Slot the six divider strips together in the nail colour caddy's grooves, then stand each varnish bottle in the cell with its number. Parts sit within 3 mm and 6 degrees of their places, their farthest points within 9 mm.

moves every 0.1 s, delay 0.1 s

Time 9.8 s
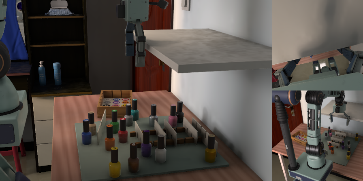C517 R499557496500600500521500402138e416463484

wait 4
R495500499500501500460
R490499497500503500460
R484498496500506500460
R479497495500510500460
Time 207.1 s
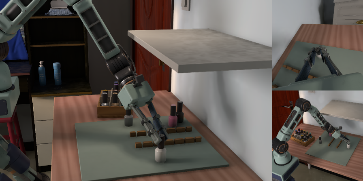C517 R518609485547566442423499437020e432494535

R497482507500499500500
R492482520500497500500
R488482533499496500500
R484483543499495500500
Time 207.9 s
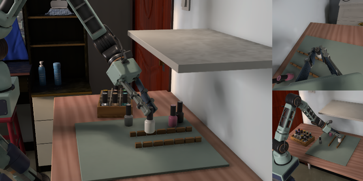C517 R507595515555565448432500427020e415480545

R482488549500495501500
R482488550500494500500
R482489551500494500500
R481490550500495500500
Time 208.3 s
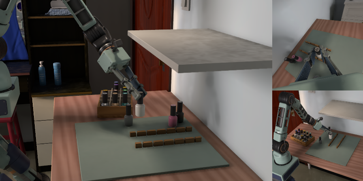C517 R499590536560565453438500422020e407475551

R480491550500495501500
R479493550500495501500
R478494550500494500500
R478495549501494500500
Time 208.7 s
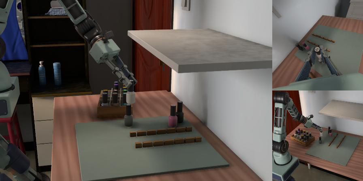C517 R491587555562565457443499418020e400473556

R478495549501495501500
R476497550501494501500e496499508
R476498550500494501500
R477500547500494501500
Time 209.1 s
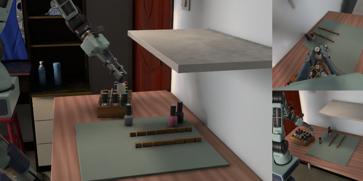C517 R481585577566566463451500413020e398473560

R477502550501493501500
R478504549501493501500
R480506549501493501500
R483509549500492500500
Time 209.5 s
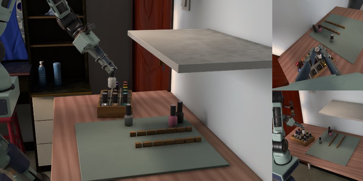C517 R471586599568567470460499408020e400475567

R487511550500492500500
R490514548500491500500
R493517544500492500500
R497516530501494499500e514515518
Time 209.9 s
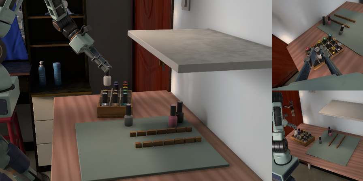C517 R466591620571566478471499404020e406481578

R499513517501496499500
R500507506
hold
hold
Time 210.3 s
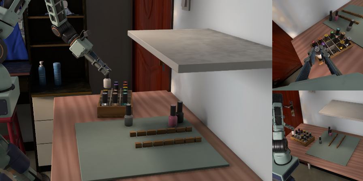C517 R465596627573566482476500403020e409484582

R500500499
hold
hold
R500504499
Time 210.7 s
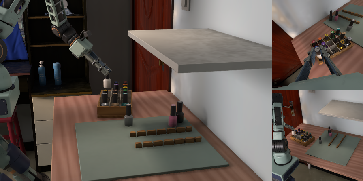C517 R465596627573566482476500403020e409484582

R500509499
R500515500
R499520500
R499522500
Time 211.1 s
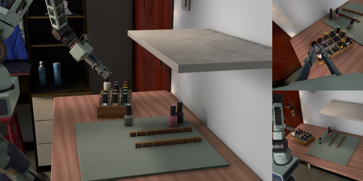C517 R465602626573566482476500403020e411488585

R500521500
R500516500
R500512500
R500507500
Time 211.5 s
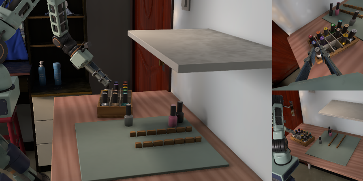C517 R466610626573566482476500403020e414492589

R500505500500500500510
R499502500500500500507
hold
R500500500
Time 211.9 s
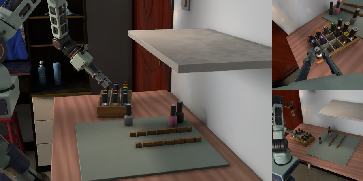C517 R465611626573566482476500403027e414493590

hold
hold
R500493500
R500485500
R500481499
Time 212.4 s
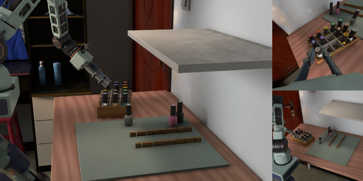C517 R465607626573566482476500403027e413491588

R502481496500500501508
R506483486500500503500
R511485474501500505500
R516490463502501507500
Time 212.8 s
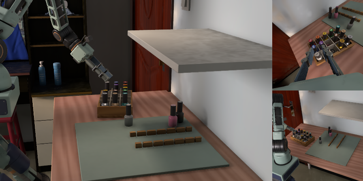C517 R469600618569570483476500403035e410484579

R518493457502501508500
R518497453502501509500
R518499452502501510500
R518501450502501511500
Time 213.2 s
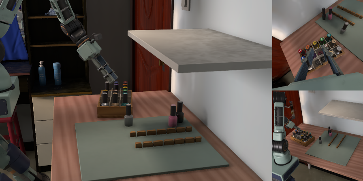C517 R476599600560579484475499403035e405476563

R518501451503501511500
R517501451503501511500e498495470
R517500451503501510500
R516501451502501509500
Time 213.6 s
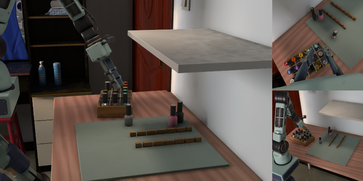C517 R483600578545588487473500404035e404474551

R516501451502500509500
R515503453502499508500
R513504457501500506500
R509507470500500504500
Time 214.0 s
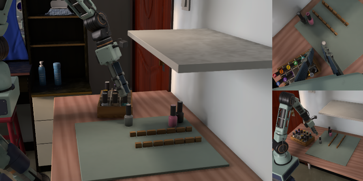C517 R489601558534593490473500404035e407475540

R505508484
R503506493
hold
R500500500500500500500
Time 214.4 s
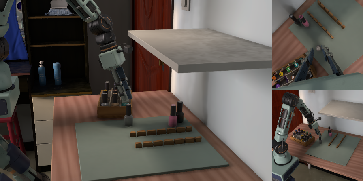C517 R490603554533594490473499404035e409477538

hold
hold
R501506500
R502513500
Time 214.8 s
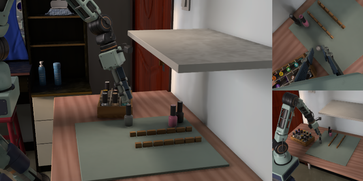C517 R491605553533594490473499404035e410477538

R503518500
R503518499e514508499
R503513499
R502508499
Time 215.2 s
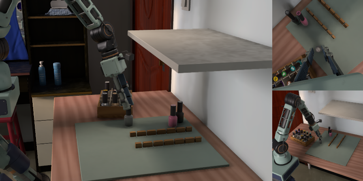C517 R492611553533594490473499404035e415480538

R500504500
hold
hold
R500499501500500500480
hold
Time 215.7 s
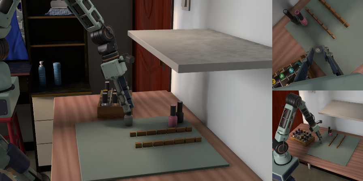C517 R492612553533594490473499404035e416480538

R500500500
hold
hold
hold
